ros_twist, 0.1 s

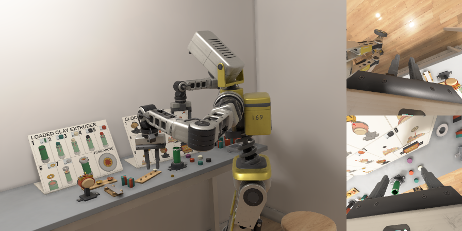R 342 -329 205, 3 2 -100, -87 -48 -4, 86. L 341 331 192, 0 0 -100, 99 13 0, 25. Base. Camera -20 1566 645, 21 -96 -20, -98 -19 -8

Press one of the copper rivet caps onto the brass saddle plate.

right_twist: {linear: {x: 0.001, y: -0.014, z: 0.085}, angular: {x: 0.20, y: -0.20, z: -0.65}}
right_gripper: {position: 0.061}
left_twist: {linear: {x: 0.000, y: 0.000, z: 0.000}, angular: {x: 0.00, y: 0.00, z: 0.00}}
left_gripper: {position: 0.025}
cmd_vel: {linear: {x: 0.000, y: 0.000}, angular: {z: 0.00}}
